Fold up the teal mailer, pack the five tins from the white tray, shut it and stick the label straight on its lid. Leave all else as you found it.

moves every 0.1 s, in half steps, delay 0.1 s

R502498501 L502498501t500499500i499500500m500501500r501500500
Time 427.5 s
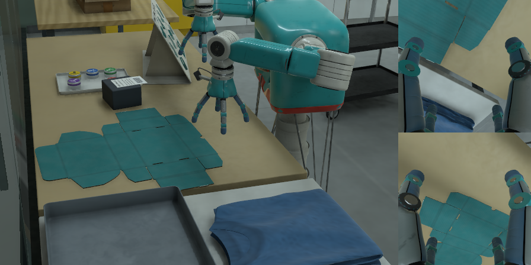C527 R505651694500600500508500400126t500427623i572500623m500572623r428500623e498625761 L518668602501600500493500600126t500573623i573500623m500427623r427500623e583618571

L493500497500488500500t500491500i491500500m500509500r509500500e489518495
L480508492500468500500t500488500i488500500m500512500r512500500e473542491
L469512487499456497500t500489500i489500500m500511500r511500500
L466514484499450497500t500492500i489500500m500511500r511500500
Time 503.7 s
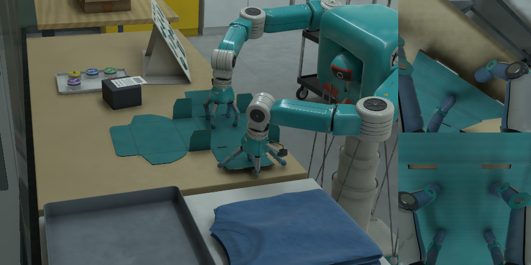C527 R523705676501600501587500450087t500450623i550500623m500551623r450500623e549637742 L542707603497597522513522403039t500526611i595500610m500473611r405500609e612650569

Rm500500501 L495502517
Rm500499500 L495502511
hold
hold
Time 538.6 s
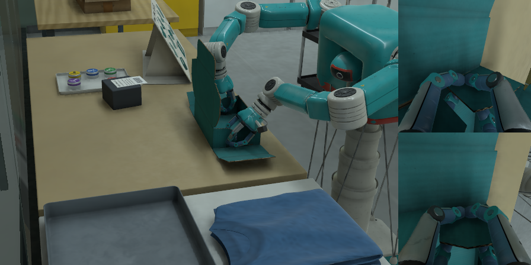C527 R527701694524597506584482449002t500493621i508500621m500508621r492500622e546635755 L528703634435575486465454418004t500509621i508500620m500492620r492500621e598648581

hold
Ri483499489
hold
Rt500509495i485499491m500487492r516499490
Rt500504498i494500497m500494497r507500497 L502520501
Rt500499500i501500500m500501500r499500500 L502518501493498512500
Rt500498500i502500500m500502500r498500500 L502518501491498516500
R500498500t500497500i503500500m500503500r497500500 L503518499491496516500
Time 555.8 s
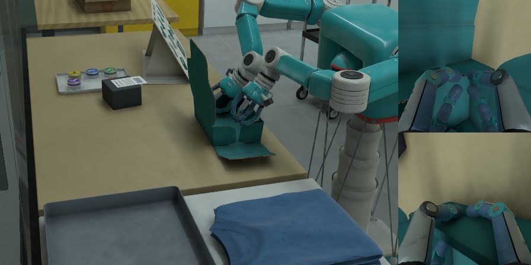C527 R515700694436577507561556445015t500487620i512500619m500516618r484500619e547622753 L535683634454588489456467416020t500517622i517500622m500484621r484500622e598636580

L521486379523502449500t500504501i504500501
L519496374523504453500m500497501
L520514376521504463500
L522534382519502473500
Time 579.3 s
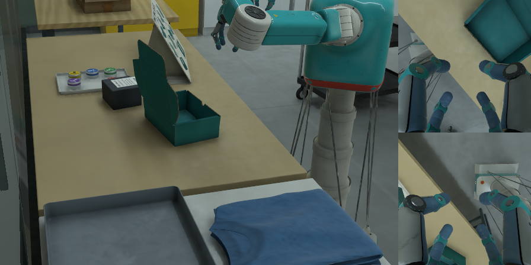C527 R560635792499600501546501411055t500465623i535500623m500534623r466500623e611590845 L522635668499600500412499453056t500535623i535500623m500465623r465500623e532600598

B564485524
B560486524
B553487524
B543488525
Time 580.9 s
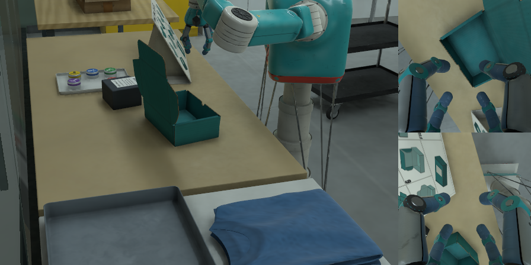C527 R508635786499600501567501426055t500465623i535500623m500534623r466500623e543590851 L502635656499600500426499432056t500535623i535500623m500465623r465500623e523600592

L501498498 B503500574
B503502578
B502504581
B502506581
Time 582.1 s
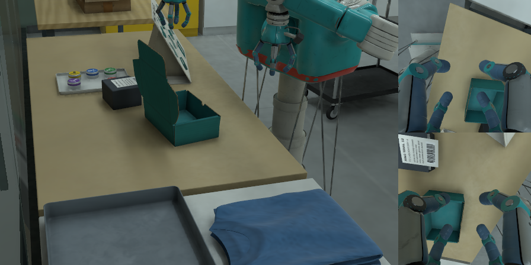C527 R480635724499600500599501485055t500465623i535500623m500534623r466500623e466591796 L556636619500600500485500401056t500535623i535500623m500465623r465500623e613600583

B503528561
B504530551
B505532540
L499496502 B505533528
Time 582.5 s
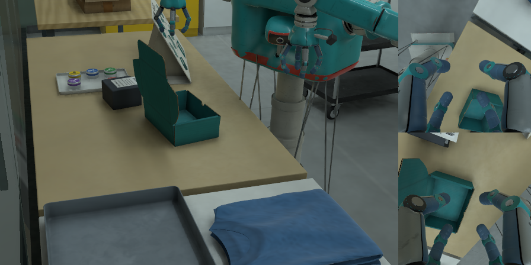C527 R480635704499600500600501503055t500466623i535500623m500534623r466500623e453591774 L574636616500600499503499400056t500535623i535500623m500465623r465500623e637600591

B504535516
R500496504 L499496502 B503535513
B502536510
hold
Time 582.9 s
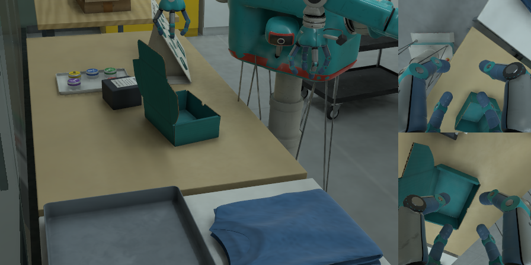C527 R479635699499600500600501508055t500466623i535500623m500534623r466500623e448590764 L578635615500600499508499400056t500535623i535500623m500465623r465500623e644600594

R502498501500502500500
hold
hold
hold
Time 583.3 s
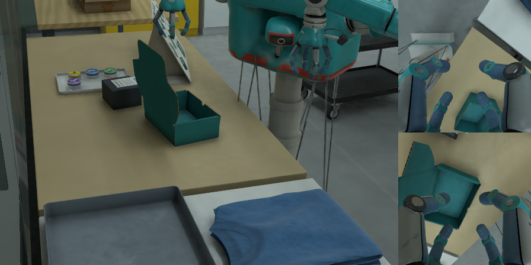C527 R479635698499600500600501508055t500465623i535500623m500534623r466500623e448590763 L578635615500600500509499400056t500535623i535500623m500465623r465500623e645600595

hold
hold
hold
hold
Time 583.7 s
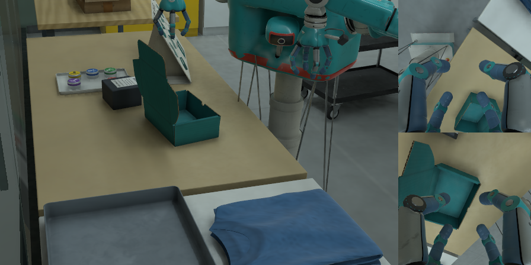C527 R480635698499600500600501508055t500465623i535500623m500534623r466500623e448590763 L579636615500600499509499400056t500535623i535500623m500465623r465500623e645600595

L501496503
Re503488503 B500500500
Re507476505
R504496502e510464506
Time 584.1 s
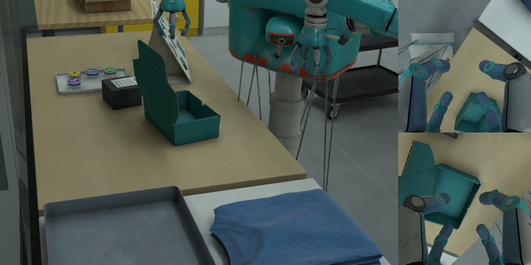C527 R480635698499600500600501509055t500465623i535500623m500534623r466500623e448590763 L579636615500600499510499400056t500535623i535500623m500465623r465500623e646600595

R502498505e513460512 L501498503
Re513462512 L497498501
Re513464510
Re515464506
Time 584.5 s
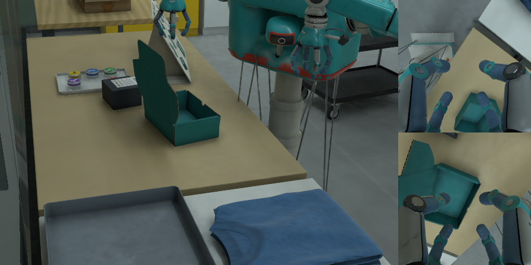C527 R480636698499600500600501508055t500465623i535500623m500534623r466500623e450582765 L579636615500600499509499400056t500535623i535500623m500465623r465500623e646600595

Re516464504
R502496501
L502498501
R500498500
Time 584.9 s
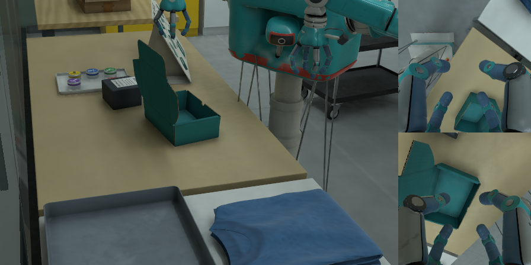C527 R480635699499600500600501508055t500466623i535500623m500534623r466500623e453575766 L579635615500600499509499400056t500535623i535500623m500465623r465500623e645600595

hold
R502496501 L504496502
Rt500499500i501500500m500501500r499500500
R485518515497506501500t500493500i506500500m500507500r493500500e500506522
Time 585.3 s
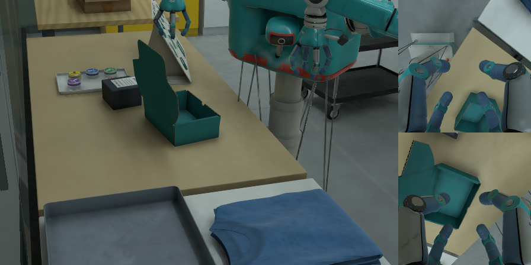C527 R480635698499600500600501508055t500465623i535500623m500534623r466500623e453575766 L579636615500600499509499400056t500535623i535500623m500465623r465500623e645600595

R460550540497516503500e500518554
R444570559496522505500t500495500i505500500
R439576564495522507500
R438576561495522507500
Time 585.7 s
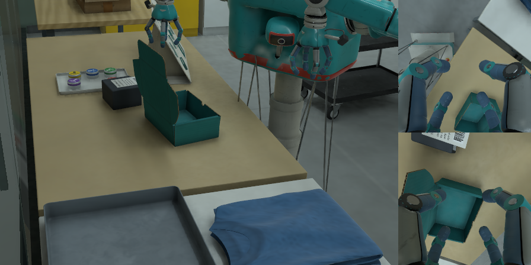C527 R471647707497600498600503496068t500459623i540500623m500540623r460500623e453579775 L579636615500600499509499400056t500535623i535500623m500465623r465500623e645600595

R438576561495524507500
R439574564495524507500
R439574564496524505500
R434564562496520505500
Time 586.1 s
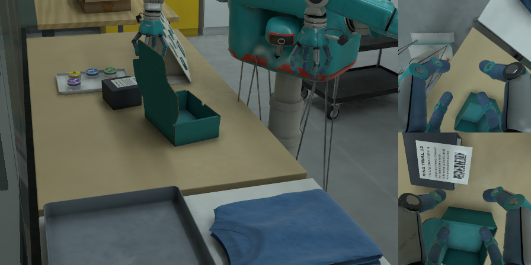C527 R457664720492600495597507479069t500459623i541500623m500541623r459500623e455586790 L579636615500600499509499400056t500535623i535500623m500465623r465500623e645600595

R425550562495514507500
R414530562495508507500
R408514562497502507500
R403506562498500506500
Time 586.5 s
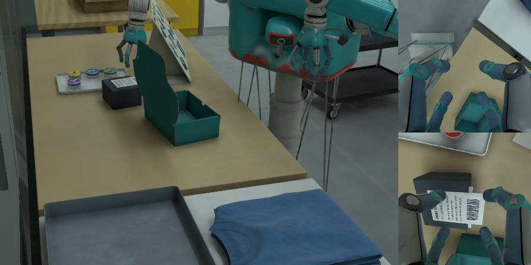C527 R440674733488599493595510470069t500459623i541500623m500541623r459500623e460589800 L579636615500600499509499400056t500535623i535500623m500465623r465500623e645600595

R401506563498500506500
R401506563498500506500
R403506564497500507500
R403504564497500507500
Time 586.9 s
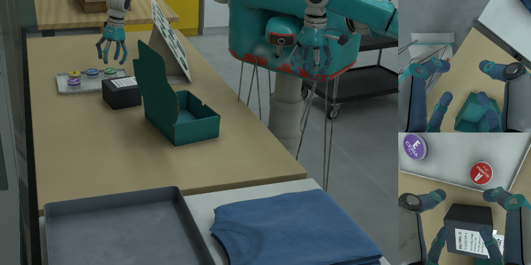C527 R418676746484598491594512470069t500459623i541500623m500541623r459500623e463589804 L579636615500600499509499400056t500535623i535500623m500465623r465500623e645600595

R401504563498500506500
R402508561498500506500
R404512560498500506500e477512471
R409524558498500506500e469520459
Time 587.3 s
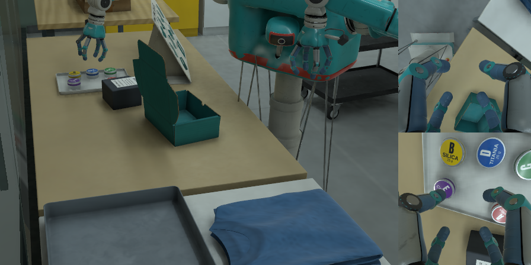C527 R397679760481598489594515469069t500459623i541500623m500541623r459500623e461591802 L579636615500600499509499400056t500535623i535500623m500465623r465500623e645600595

R412540552
R438538540501500503500
R473518519
hold
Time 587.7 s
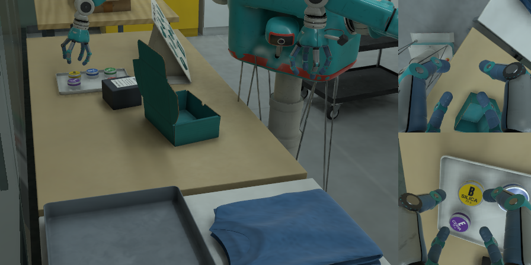C527 R382686769479597488594516469069t500459623i541500623m500541623r459500623e454597793 L578636615500600499509499400056t500535623i535500623m500465623r465500623e645600595

hold
hold
hold
R499496502
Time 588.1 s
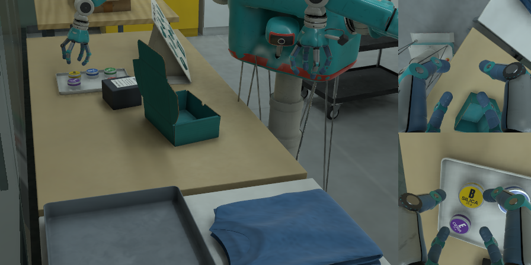C527 R382687769479597488594517469069t500459623i541500623m500541623r459500623e454598793 L579636615500600499509499400056t500535623i535500623m500465623r465500623e645600595

hold
R501496503
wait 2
R499500502
R497524503
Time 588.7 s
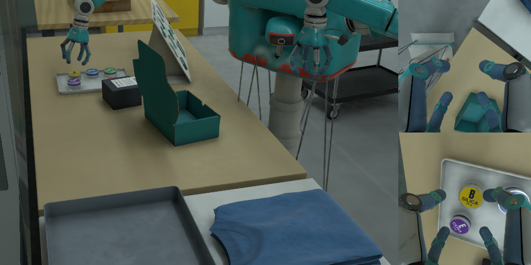C527 R381686769479597489594517469069t500459623i541500623m500541623r459500623e454598793 L579636615500600499509499400056t500535623i535500623m500465623r465500623e645600595

R496546505
R497550503
R499542502
R502538501
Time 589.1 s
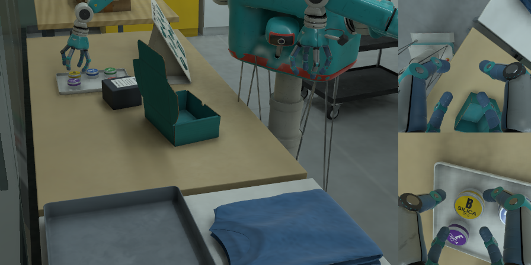C527 R381695770479597488594517469069t500459623i541500623m500541623r459500623e452603790 L579636615500600499509499400056t500535623i535500623m500465623r465500623e645600595

R502534501
R500520500
R499504502
hold
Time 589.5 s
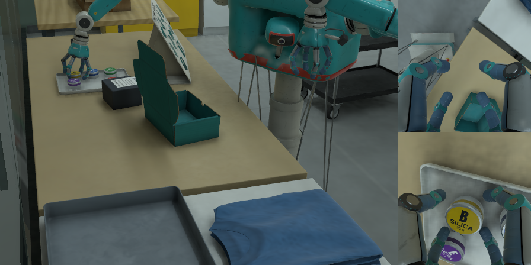C527 R381702770479597488594517469069t500459623i541500623m500541623r459500623e450608788 L579636615500600499509499400056t500535623i535500623m500465623r465500623e645600595

hold
Rt500504500i496500500m500496500r504500500
Rt500512500i488500500m500488500r512500500
Ri488500500m500488500r512500500
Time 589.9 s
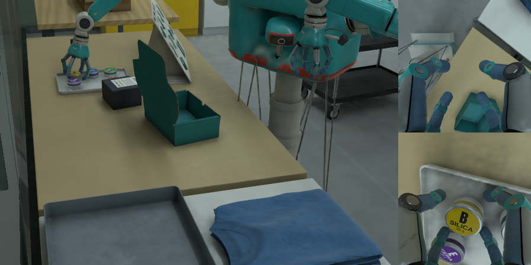C527 R381702770479597488594517469067t500460623i540500623m500540623r460500623e450608788 L579636615500600499509499400056t500535623i535500623m500465623r465500623e645600595

Rt500512500i488500500m500488500r512500500
Rt500512500i487500500m500488500r513500500
Rt500502499i495500498m500495498r505500498
Rt500507497i488500495m500487495r512500495
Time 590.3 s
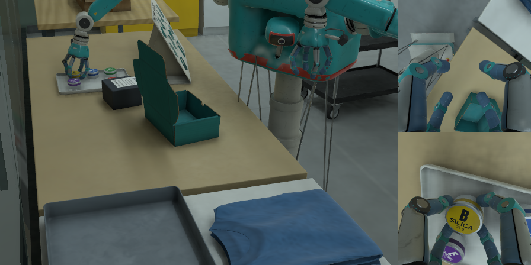C527 R381702770479597488594517469047t500471624i530500624m500531624r470500624e450608788 L579636615500600499509499400056t500535623i535500623m500465623r465500623e645600595

Rt500512494i481500491m500480491r520500491
Rt500514494i479500491m500479491r521500491
Ri480500492m500480492
hold
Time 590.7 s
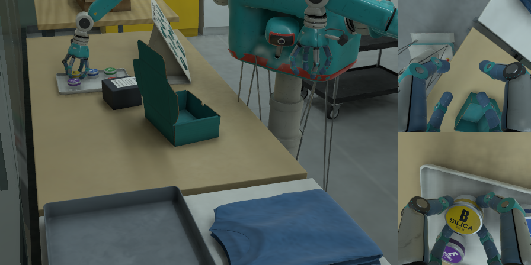C527 R381702770479597488594517469045t500471623i529500623m500529623r471500623e450608788 L579636615500600499509499400056t500535623i535500623m500465623r465500623e645600595

hold
R505450498
R511404494
R529388486 L504496502
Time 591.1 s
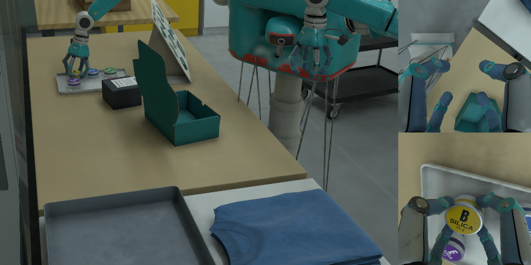C527 R381699770479597488594517469045t500471623i529500623m500529623r471500623e451605789 L578636615500600499509499400056t500535623i535500623m500465623r465500623e645600595

R550404473
R569430459501500498500
R583454450502500496500
R592474445502500494500
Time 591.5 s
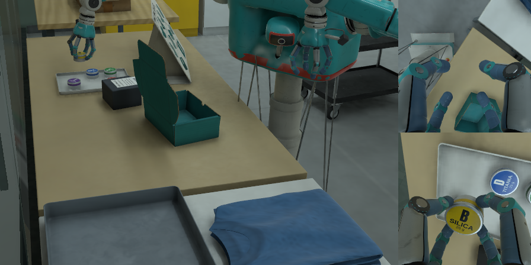C527 R390679764479597489594517469045t500471623i529500623m500529623r471500623e459592799 L579636615500600499509499400056t500535623i535500623m500465623r465500623e645600595

R596486440502500494500
R598492439502500494500
R598492439500500494500
R598490439501500492500
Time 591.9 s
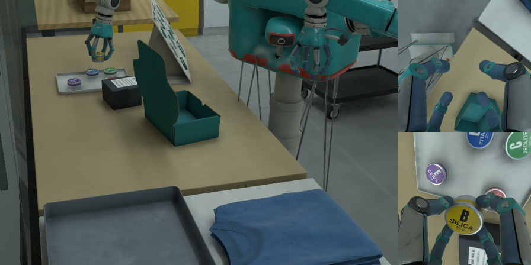C527 R411676751481598491594515470045t500471623i529500623m500529623r471500623e463589805 L579636615500600499509499400056t500535623i535500623m500465623r465500623e645600595

R598490439503500493500
R598492439502500494500
R598492439502500494500
R597492436502500494500e476496464
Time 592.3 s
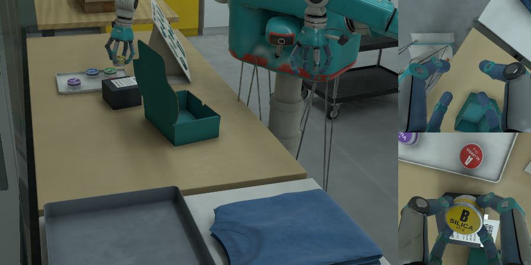C527 R432674738485599493595512470045t500471623i529500623m500529623r471500623e462589803 L579636615500600499509499400056t500535623i535500623m500465623r465500623e645600595

R593492432e469496449
R580494420e461498426
R570498412
R563498403497500501500
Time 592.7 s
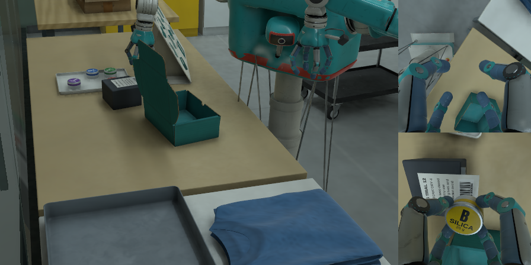C527 R451673723487599494595510470045t500471623i529500623m500529623r471500623e456588792 L579636615500600499509499400056t500535623i535500623m500465623r465500623e645600595

R560498401
R558498401497500503500e476506378
R558498401497500503500e488504376
R559496399496500505500e496508377
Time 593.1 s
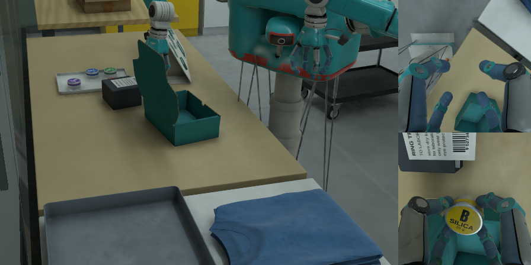C527 R464674702486599493595512470045t500471623i529500623m500529623r471500623e448590768 L579635615500600499509499400056t500535623i535500623m500465623r465500623e645600595

R561496399e507510377
R560498401497500503500e519510378
R560498401496500505500e527512386
R558498401e536512390
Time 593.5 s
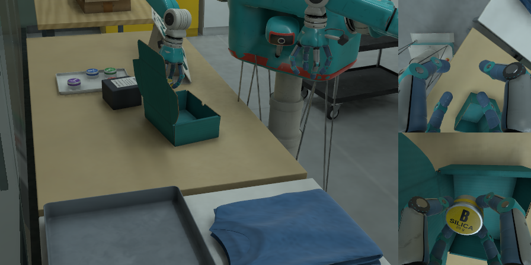C527 R477674680483598491594514470045t500471623i529500623m500529623r471500623e450591741 L579636615500600499509499400056t500535623i535500623m500465623r465500623e645600595

R556500404497500503500
R546518419498500504500
R530540437498500504500
R509570463
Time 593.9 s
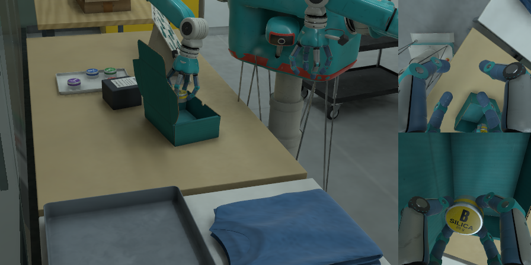C527 R488676660480597490594516469045t500471623i529500623m500529623r471500623e458595719 L579636615500600499509499400056t500535623i535500623m500465623r465500623e645600595

R494588483
R491582496
R496562500
R499548502e509528489
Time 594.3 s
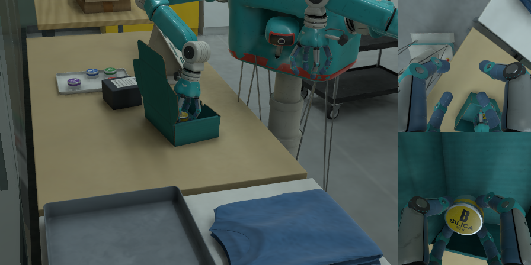C527 R488693654479597489594517469045t500471623i529500623m500529623r471500623e462607712 L579636615500600499509499400056t500535623i535500623m500465623r465500623e645600595

R499540502e508522490
R500522500e504514495
Re500506500
R501498503
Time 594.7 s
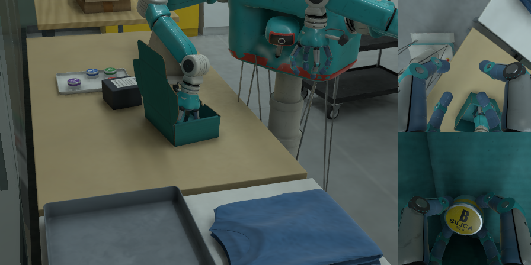C527 R488702654479597489594517469045t500471623i529500623m500529623r471500623e463612711 L579636615500600499509499400056t500535623i535500623m500465623r465500623e645600595

hold
Rt500510497i485500495m500485495r515500495
Rt500503499i495500499m500495499r505500499
Rt500499500i501500500m500501500r499500500
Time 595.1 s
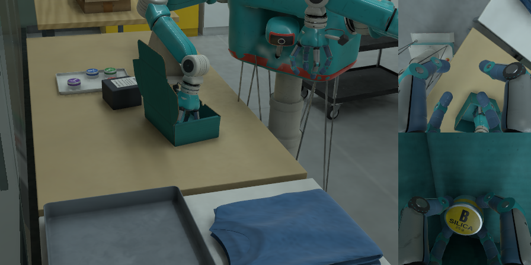C527 R488702654479597489594517469045t500471623i529500623m500529623r471500623e463613711 L579636615500600499509499400056t500535623i535500623m500465623r465500623e645600595

Rt500498500i502500500m500502500r498500500
Rt500497500i503500500m500503500r497500500
Rt500496500i504500500m500504500r497500500
Rt500491500i510500500m500510500r491500500
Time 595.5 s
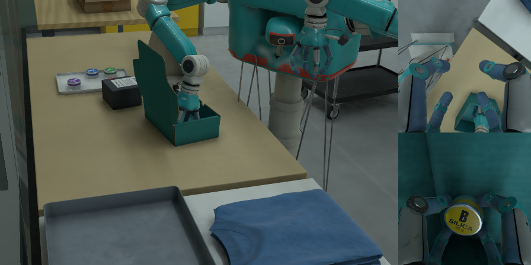C527 R488702654479597489594517469050t500468623i531500623m500532623r468500623e463613711 L579636615500600499509499400056t500535623i535500623m500465623r465500623e645600595

Rm500508500
hold
hold
R502488501i502500500
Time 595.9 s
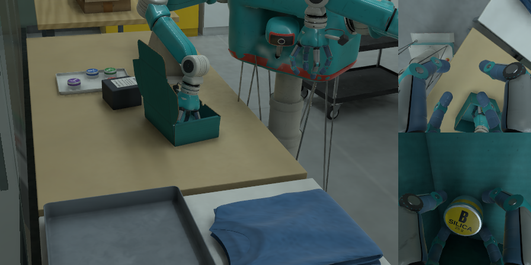C527 R488703655479597489594517469066t500460623i539500623m500540623r460500623e463613711 L579636615500600499509499400056t500535623i535500623m500465623r465500623e645600595

R506446502i502500500
R510402506i501500500
R509386515
R502396527
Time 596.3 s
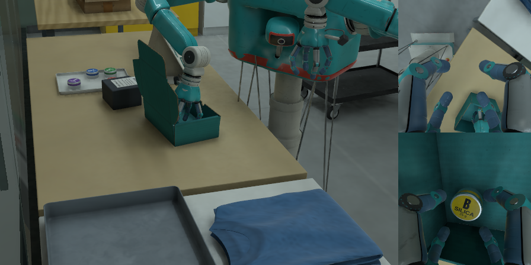C527 R489692655479597489594517469068t500460623i541500623m500540623r459500623e461606713 L579636615500600499509499400056t500535623i535500623m500465623r465500623e645600595

R481430553501500498500e474444552
R459462578503500497500e462460577
R445482597504500495500
R442490604502500494500
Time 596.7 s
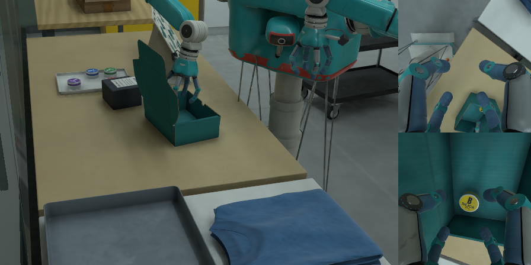C527 R485677665480597489594516469068t500460623i541500623m500540623r459500623e456594724 L579636615500600500509500400056t500535623i535500623m500465623r465500623e645600595

R442490606502500494500
R442490606504500495500e479484621
R442492604504500495500e489482621
R442492604e500484627
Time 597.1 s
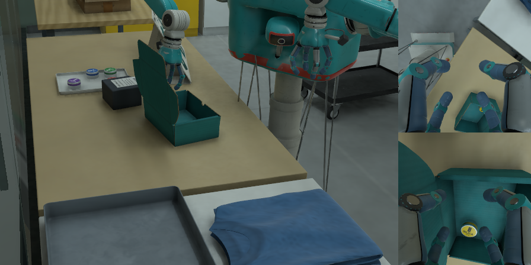C527 R473675688484598491594513470068t500460623i541500623m500540623r459500623e448592750 L579636615500600500509500400056t500535623i535500623m500465623r465500623e645600595

R440492605504500495500e511488627
R440492605504500495500e521492628
R441490603502500494500e533492621
R439492601503500497500
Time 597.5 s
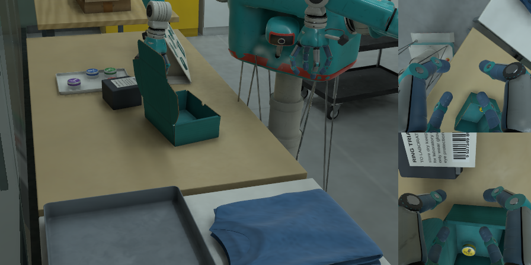C527 R460674710488599493595510470068t500460623i541500623m500540623r459500623e450589777 L579636615500600500509500400056t500535623i535500623m500465623r465500623e645600595

R428494587
R414500573
R399504556499500502500
R393506545498500506500
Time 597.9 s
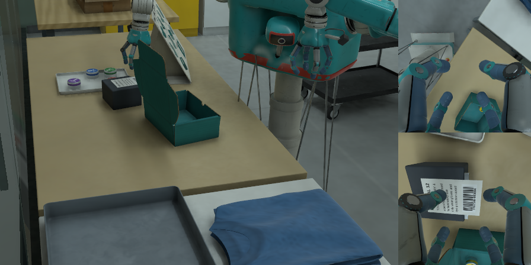C527 R444674729489599494595508470068t500460623i541500623m500540623r459500623e458588796 L579636615500600499509499400056t500535623i535500623m500465623r465500623e645600595

R390506542497500507500
R388506541498500506500
R388506541498500506500
R388508541497500507500
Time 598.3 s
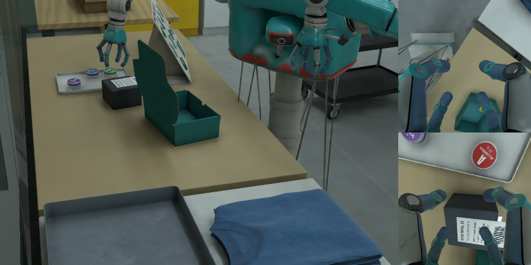C527 R420676738487599492595511470068t500460623i541500623m500540623r459500623e459589799 L579636615500600499509499400056t500535623i535500623m500465623r465500623e645600595

R390510542497500507500e482510471
R393516540498500506500
R396530538
R410546535501500503500
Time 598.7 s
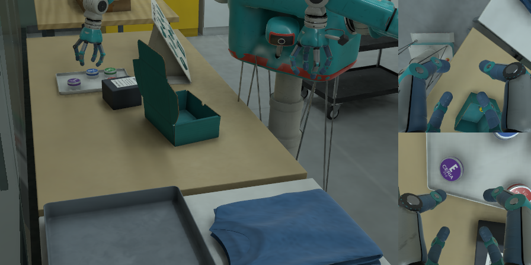C527 R396679746483598490594513469068t500460623i541500623m500540623r459500623e455592793 L579636615500600499509499400056t500535623i535500623m500465623r465500623e645600595

R446532521
R482508508
hold
R503496503499500502500
